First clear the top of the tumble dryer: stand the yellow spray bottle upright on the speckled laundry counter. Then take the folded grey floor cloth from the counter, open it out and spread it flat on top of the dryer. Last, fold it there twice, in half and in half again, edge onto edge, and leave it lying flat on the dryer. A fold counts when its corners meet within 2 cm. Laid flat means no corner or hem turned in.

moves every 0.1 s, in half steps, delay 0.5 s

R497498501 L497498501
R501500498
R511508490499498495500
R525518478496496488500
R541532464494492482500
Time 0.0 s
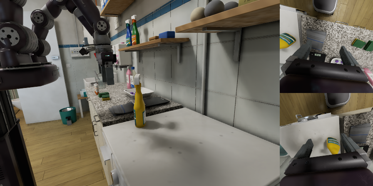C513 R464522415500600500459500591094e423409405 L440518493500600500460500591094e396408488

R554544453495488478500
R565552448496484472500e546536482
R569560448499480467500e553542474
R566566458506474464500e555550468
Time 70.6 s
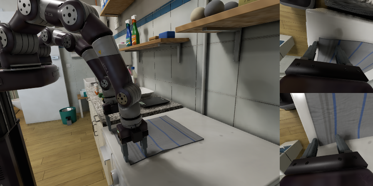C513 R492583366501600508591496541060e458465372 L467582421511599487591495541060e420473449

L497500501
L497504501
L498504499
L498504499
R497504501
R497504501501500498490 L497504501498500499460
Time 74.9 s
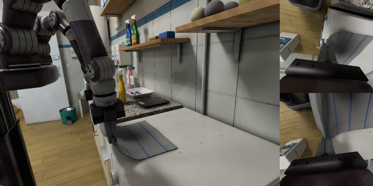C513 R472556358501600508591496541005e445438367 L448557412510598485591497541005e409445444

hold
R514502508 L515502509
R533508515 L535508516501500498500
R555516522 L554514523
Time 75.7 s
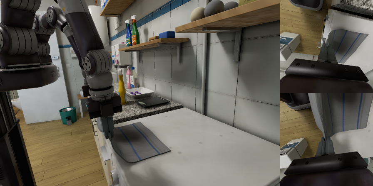C513 R477556359500600508591497541005e445437369 L453557414510599486591497541005e410444445

R562528526502502492500 L562530529502500492500
R550534521504502493500 L550536521502500492500
R541540518504500493500 L539540517502500492500
R531544514502500492500 L529544513502500492500
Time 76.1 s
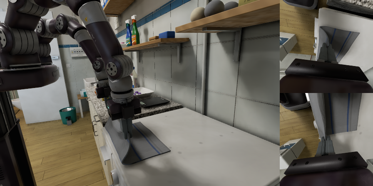C513 R493562365502600509591495541005e453445373 L469561420512598486591494541005e417453449

R524544510 L525546513
R518538509501500494500 L520540510501500494500
R514530508501500494500 L514532508501500494500
R507518504 L507518504
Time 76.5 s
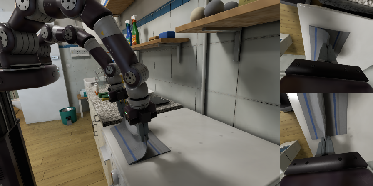C513 R502569370505599511591491540005e459456375 L479569424515598488591491540005e422466452

hold
hold
L496498500501500498500
L497498501
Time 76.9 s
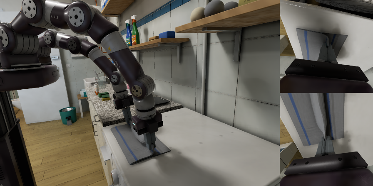C513 R507578372508599512591488540005e461465376 L484578426518598489591487540005e423477453

hold
R496498502501500498535 L499498502501500498535
R504498505502500497500 L504498505502500497500
R512498507503500495500 L512496507503500495500
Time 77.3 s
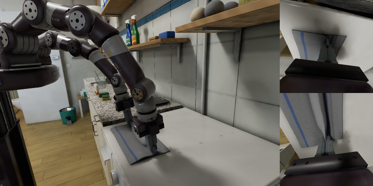C513 R508579372509599512591487540005e461466376 L484579426519598489591486540005e423478453

R518498509501500494500 L517494510501500494500
R515498509501500494500 L517496510501500494500
R515496509502500492500 L515498509504498493500
R514496508502500492500 L513498510505498491500
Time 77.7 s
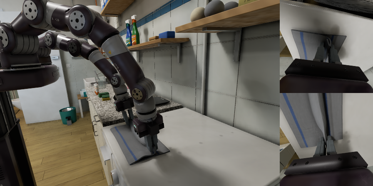C513 R509579372511599513591485539040e461467376 L485579427521597490590485540040e423478453

R510498506504500490500 L510496506505500489500
R509498505506500487500 L509498505505500489500
R510498504506500487500 L507498507506500487500
R509498505506500487500 L507498507506500487500
